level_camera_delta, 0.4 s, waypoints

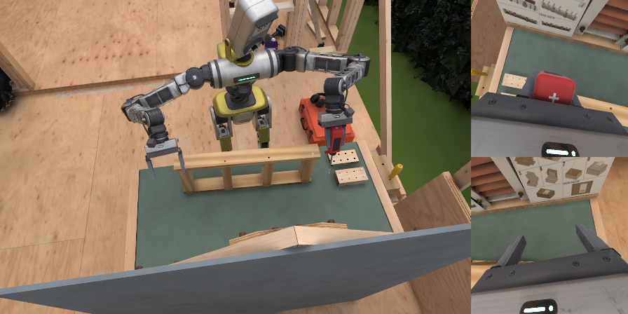R -286 976 533, 17 69 -70, -97 0 -24, 100. L 333 946 631, 10 80 -59, -99 3 -13, 42. Base. Camera 1317, -3 85 52, 100 4 0

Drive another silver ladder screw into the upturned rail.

R500500500500500500500 L378423485509500505479 B500500500
